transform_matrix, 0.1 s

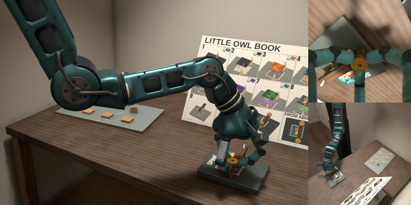R 470 -240 900, 5 -2 -100, -62 78 -5, 22, tips 0 -19 135, 17 10 136, -17 10 136. Base. Camera -104 -585 1330, 63 68 -39, 74 -67 2
matrix: -0.780 -0.625 0.047 0.470 -0.626 0.779 -0.025 -0.240 -0.021 -0.049 -0.999 0.900; gripper: 0.022; thumb: 0.000 -0.019 0.135; index: 0.017 0.010 0.136; middle: -0.017 0.010 0.136
base: 0.000 0.000 0.000

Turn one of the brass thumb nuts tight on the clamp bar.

matrix: -0.934 -0.354 0.047 0.470 -0.356 0.934 -0.026 -0.240 -0.035 -0.041 -0.999 0.900; gripper: 0.007; thumb: 0.000 -0.017 0.134; index: 0.012 0.007 0.133; middle: -0.011 0.007 0.133
